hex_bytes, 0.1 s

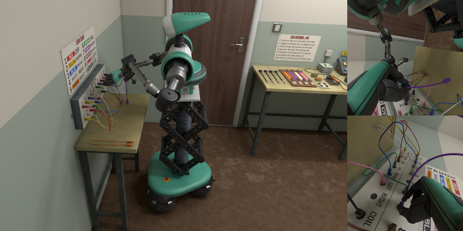R -442 758 1630, -93 36 2, -2 -1 -100, 2, tips 15 34 123, 16 60 125, 6 44 71, -10 40 62, -21 40 56. L -270 661 1477, -54 81 23, -47 -6 -88, 0, tips 10 -48 122, 20 -46 124, 7 -45 63, -10 -43 56, -22 -42 51. Base. Camera 1768, 2 52 85, 100 -4 0

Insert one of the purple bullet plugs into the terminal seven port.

7E77BE7607ED8C780BDEE8088178008008008008018038198008008007FC8078148058037FE81C81D7A7FFF8008008008008008008008008008008008008008008007FA7FC7FE
